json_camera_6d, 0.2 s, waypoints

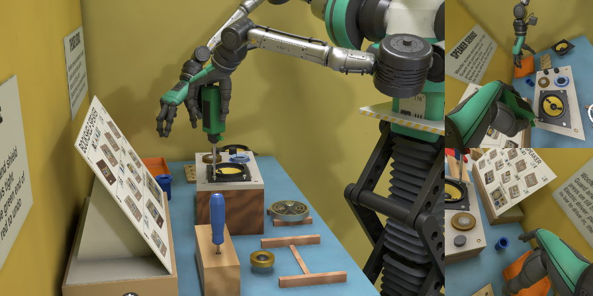R -124 -56 1550, 1 95 30, -69 22 -69, 96, tips 15 -12 123, 23 104 125, 7 106 126, -10 40 66, -22 39 59. L -17 -77 1251, 1 95 30, 62 23 -75, 36, tips 16 -21 124, 21 -72 125, 4 -72 125, -12 -69 122, -28 -66 109. Base. Camera 593, -2 -95 -30
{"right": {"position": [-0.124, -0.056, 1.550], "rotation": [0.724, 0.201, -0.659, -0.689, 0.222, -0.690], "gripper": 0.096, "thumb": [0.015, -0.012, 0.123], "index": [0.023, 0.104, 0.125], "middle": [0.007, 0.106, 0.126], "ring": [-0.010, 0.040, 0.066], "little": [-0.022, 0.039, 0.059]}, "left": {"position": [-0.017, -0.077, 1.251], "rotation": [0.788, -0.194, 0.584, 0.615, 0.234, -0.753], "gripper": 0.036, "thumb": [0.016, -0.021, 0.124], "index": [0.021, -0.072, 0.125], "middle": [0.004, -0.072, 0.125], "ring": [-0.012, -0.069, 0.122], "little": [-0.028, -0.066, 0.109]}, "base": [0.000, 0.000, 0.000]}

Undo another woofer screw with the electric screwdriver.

{"right": {"position": [-0.125, -0.055, 1.550], "rotation": [0.724, 0.201, -0.659, -0.689, 0.223, -0.689], "gripper": 0.096, "thumb": [0.015, -0.012, 0.123], "index": [0.024, 0.106, 0.124], "middle": [0.007, 0.107, 0.126], "ring": [-0.010, 0.040, 0.066], "little": [-0.022, 0.039, 0.059]}, "left": {"position": [-0.018, -0.075, 1.252], "rotation": [0.787, -0.198, 0.584, 0.616, 0.230, -0.753], "gripper": 0.020, "thumb": [0.018, -0.059, 0.110], "index": [0.020, -0.049, 0.118], "middle": [0.005, -0.059, 0.121], "ring": [-0.012, -0.064, 0.121], "little": [-0.028, -0.066, 0.109]}, "base": [0.000, 0.000, 0.000]}
